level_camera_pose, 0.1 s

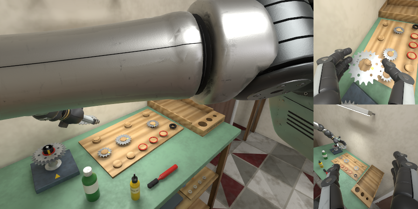R 351 66 749, -92 28 28, 19 -31 93, 126, tips 0 -75 145, 23 74 147, 0 74 147, -23 74 147. L -284 422 641, 16 63 76, 92 19 -35, 73, tips 0 50 145, 23 -42 147, 0 -41 147, -23 -50 146. Base. Camera 603, 1 49 87, 100 -2 0
R588517437408528528519469593126t500500500i500500500m500500500r500500500 L429606410516563576592519465073t500500500i500500500m500500500r500500500 B500500500

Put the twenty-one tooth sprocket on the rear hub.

L420606400518564575591518462058t500495500r500508500
